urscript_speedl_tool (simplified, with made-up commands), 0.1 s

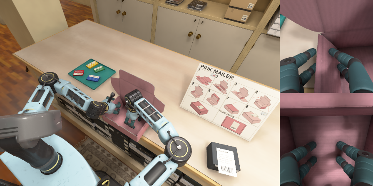R -19 783 461, 0 100 0, -56 0 -83, 40, tips 19 -28 131, 19 29 131, -19 29 131, -19 -29 131. L -135 754 563, 31 68 66, 82 16 -55, 24, tips 19 12 132, 19 -28 131, -19 -24 131, -19 33 131. Base. Camera 1701, 2 75 66, 100 -2 0

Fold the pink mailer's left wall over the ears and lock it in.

right: speedl(in_tool([0.000, 0.000, 0.000, 0.00, 0.00, 0.00]), a=5)
right: rq_move(165)
right: set_thumb([0.000, 0.000, 0.000])
right: set_index([0.000, 0.000, 0.000])
right: set_middle([0.000, 0.000, 0.000])
right: set_ring([0.000, 0.009, 0.000])
left: speedl(in_tool([0.003, -0.002, 0.001, -0.07, 0.00, -0.06]), a=5)
left: rq_move(255)
left: set_thumb([0.000, -0.104, -0.079])
left: set_index([0.000, 0.157, -0.117])
left: set_middle([0.000, 0.147, -0.122])
left: set_ring([0.000, -0.166, -0.105])
set_base([0.000, 0.000, 0.00])
